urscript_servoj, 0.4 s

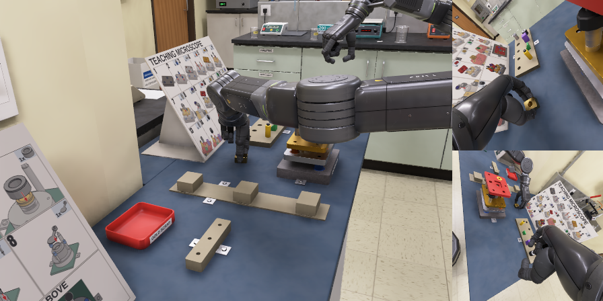R joints 112 79 -89 114 107 -70 -9, 415 -302 202, 0 0 -100, 71 71 0, 16, tips 17 25 106, 17 69 108, 6 43 74, -10 40 66, -22 39 59. L joints 88 18 -92 57 113 -55 -46, 601 19 21, 0 0 -100, -24 97 0, 23, tips 15 -27 125, 24 -65 125, 6 -65 125, -10 -40 66, -21 -39 59. Torso joints 259. Base. Camera 265 906 439, 36 -84 -40, -92 -38 -2
servoj([1.9553, 1.3833, -1.5469, 1.9935, 1.8590, -1.2147, -0.1504]) # right
rq_move(211) # right
set_thumb([0.017, 0.025, 0.106]) # right
set_index([0.017, 0.069, 0.108]) # right
set_middle([0.006, 0.043, 0.074]) # right
set_ring([-0.010, 0.040, 0.066]) # right
set_little([-0.022, 0.039, 0.059]) # right
servoj([1.5357, 0.3080, -1.6132, 1.0011, 1.9772, -0.9604, -0.7987]) # left
rq_move(193) # left
set_thumb([0.015, -0.027, 0.125]) # left
set_index([0.024, -0.065, 0.125]) # left
set_middle([0.006, -0.065, 0.125]) # left
set_ring([-0.010, -0.040, 0.066]) # left
set_little([-0.021, -0.039, 0.059]) # left
set_torso([0.259])
set_base([0.000, 0.000, 0.0000])

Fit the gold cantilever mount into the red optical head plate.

servoj([1.9549, 1.3844, -1.5472, 1.9951, 1.8587, -1.2140, -0.1504]) # right
rq_move(212) # right
set_middle([0.006, 0.044, 0.073]) # right
set_ring([-0.010, 0.041, 0.065]) # right
set_little([-0.021, 0.039, 0.059]) # right
servoj([1.6326, 0.3529, -1.6368, 1.1116, 1.9595, -0.9514, -0.6335]) # left
rq_move(237) # left
set_thumb([0.016, -0.037, 0.122]) # left
set_index([0.023, -0.061, 0.124]) # left
set_middle([0.006, -0.060, 0.123]) # left
set_ring([-0.010, -0.040, 0.061]) # left
set_little([-0.020, -0.039, 0.055]) # left
set_base([0.000, 0.000, -0.0001])
